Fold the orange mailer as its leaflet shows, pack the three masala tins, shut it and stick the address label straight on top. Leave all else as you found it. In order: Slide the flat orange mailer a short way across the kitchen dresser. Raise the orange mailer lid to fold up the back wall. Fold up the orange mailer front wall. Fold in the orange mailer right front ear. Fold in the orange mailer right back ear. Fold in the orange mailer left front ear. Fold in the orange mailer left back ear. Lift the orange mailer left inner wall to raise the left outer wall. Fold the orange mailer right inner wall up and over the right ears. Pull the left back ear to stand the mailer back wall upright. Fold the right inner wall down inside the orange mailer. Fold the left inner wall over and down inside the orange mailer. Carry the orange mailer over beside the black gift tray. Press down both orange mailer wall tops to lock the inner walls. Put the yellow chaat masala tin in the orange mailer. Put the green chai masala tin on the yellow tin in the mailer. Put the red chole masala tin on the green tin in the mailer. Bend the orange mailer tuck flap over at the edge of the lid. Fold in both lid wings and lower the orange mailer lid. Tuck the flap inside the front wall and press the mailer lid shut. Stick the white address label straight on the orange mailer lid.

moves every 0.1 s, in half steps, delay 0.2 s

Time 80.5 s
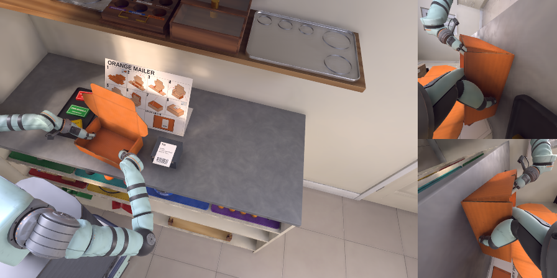C558 R431770393527581552411501545007t510529604i517548604m503548603e462741293 L378769419525582552410500544007t510472604i518453603m503453604e276728394

Rt502500499i500503500m500503500 Li500497500m500498500
Rt502499499i500503500m500504500 Lt502501499i500496500m500497500
Rt502498499i500503500 L496526506510502494500t501502499i500496500m500496500
Rt501498500
hold
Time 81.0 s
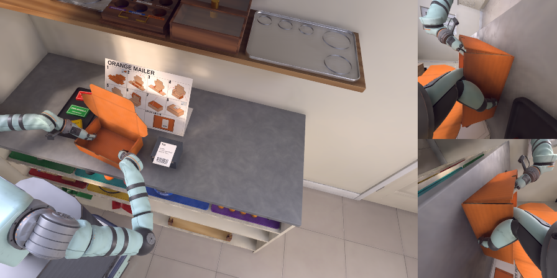C558 R430770392527582550411501546014t511526604i517552604m503552603e462741294 L378770418525583550410500544014t511476604i518449604m503450603e277728395

R507522501t500498501i500501501m500501501 Lt500501501i500499501m500498501
R507512501i500502501m500502502e513476484 L496514506t501501501i500498501m500497501e489492489
R506494504t501499500i500502500m500503501e537432491 L496496506i500497501m500497501e489458500
R506476504512496497500t501499500i500502500m500502501e542408498 L499478507512502493500m500497501e491438504
R502466499e536406503 L499466503e494432507
R498470494e529420508 L496470495i500499500e497442510
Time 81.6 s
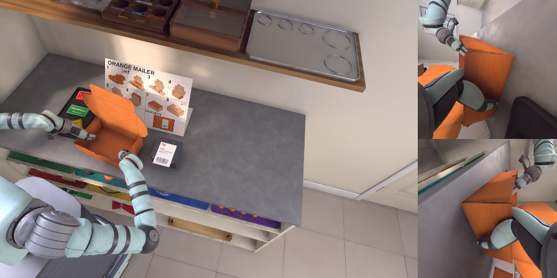C558 R431769393528582551411502546019t512523604i517555605m503555605e466734294 L378769419525582551410500544020t512478604i518446605m503445604e276723396

Re522446512 Le500464511
hold
hold
hold
hold
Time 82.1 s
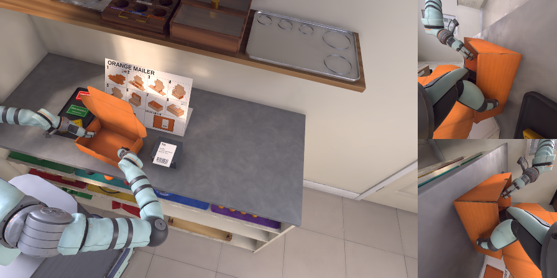C558 R431764393527579554410500544021t512522604i517556605m503556605e473717296 L378764419527579554410500544022t512478604i518444605m503444605e276711398

R502454495500502500500t500497500i500503500m500503500 L494456491497496499500t500503500i500497500m500497500
R508414493497504503500t500491500i500509500m500509500 L488420487497488497500t500508500i500492500m500492500
R518410482488514513500t500486500i500514500m500514500 L484432493493470492500t500513500i500487500m500487500
R529424475479524524500t500483500i500517500m500517500 L480462504487452488500t500517500i500484500m500484500
R536446472473532530500t500482500i500517500m500517500 L478482509484444487500t500518500i500483500m500483500
